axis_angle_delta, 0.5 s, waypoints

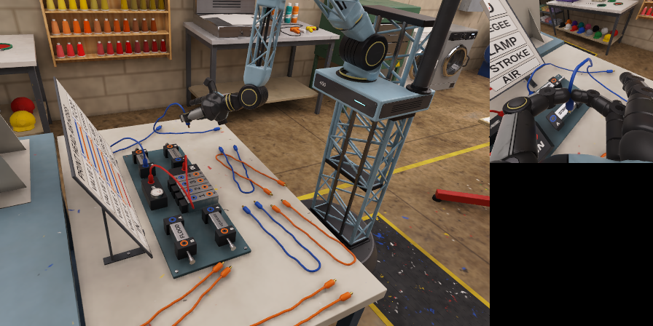R 741 -146 199, 61 -65 -46, -76 -64 -12, 0, tips 0 -14 158, 30 94 176, 0 9 160, -30 94 176. Base. Camera 1156 931 746, -46 -71 -54, -87 49 8

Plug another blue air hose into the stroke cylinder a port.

position: 5.0 3.8 -4.2; rotation: -0.75 -0.12 -0.65 19.6; thumb: 0.0 1.0 -0.6; index: 0.0 0.1 0.0; middle: 0.0 -1.9 -1.2; ring: 0.0 0.1 0.0
base: 0.0 0.0 0.0
